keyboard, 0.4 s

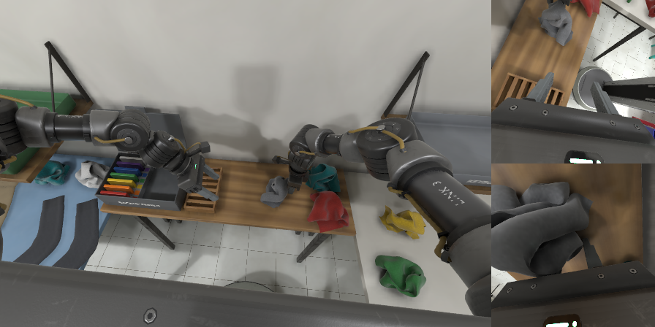R 188 766 430, 0 100 0, 27 0 96, 36. L -98 588 331, 57 82 -6, 5 -10 -99, 71. Base. Head 6 54. Camera 778, 0 81 58, 100 0 0

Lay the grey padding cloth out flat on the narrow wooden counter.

R> x8
